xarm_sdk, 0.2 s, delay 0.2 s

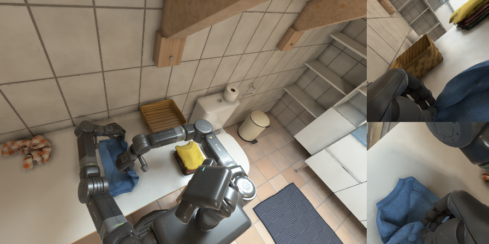R 399 107 76, 1 -22 -98, 10 97 -21, 0, tips 15 43 122, 21 57 125, 4 56 124, -12 52 122, -27 55 109. L 616 77 40, 0 -34 -94, 0 94 -34, 0, tips 16 -42 122, 21 -57 125, 4 -56 124, -12 -52 122, -27 -54 109. Base. Camera 30 235 994, 45 -47 -76, -48 -84 23
right.set_servo_cartesian([399.2, 107.0, 75.8, -167.7, 1.8, 174.3])
right.set_gripper_position(0)
right.move_thumb(15.1, 42.9, 122.3)
right.move_index(21.1, 57.5, 124.8)
right.move_middle(3.9, 55.8, 124.1)
right.move_ring(-12.2, 52.4, 121.9)
right.move_little(-27.5, 54.6, 109.4)
left.set_servo_cartesian([615.7, 77.2, 39.6, -160.1, -0.1, 179.9])
left.set_gripper_position(0)
left.move_thumb(16.0, -42.0, 122.5)
left.move_index(21.1, -57.2, 124.8)
left.move_middle(3.8, -56.0, 124.5)
left.move_ring(-12.2, -52.4, 121.6)
left.move_little(-27.4, -54.1, 109.3)
base.move(0.0, 0.0, 0.0)

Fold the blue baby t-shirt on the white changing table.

right.set_servo_cartesian([400.9, 127.7, 64.9, -163.9, 3.9, 169.8])
right.set_gripper_position(4)
right.move_thumb(16.4, 48.9, 120.2)
right.move_index(20.7, 51.7, 122.9)
right.move_middle(4.0, 54.7, 123.6)
right.move_ring(-12.2, 52.3, 122.0)
right.move_little(-27.4, 54.6, 109.4)
left.set_servo_cartesian([616.3, 84.0, 34.7, -156.0, 1.1, 178.6])
left.move_thumb(15.9, -48.1, 120.3)
left.move_index(20.4, -51.6, 122.8)
left.move_middle(4.0, -54.6, 123.6)
left.move_little(-27.3, -54.6, 109.3)
base.move(0.1, -0.1, 0.0)
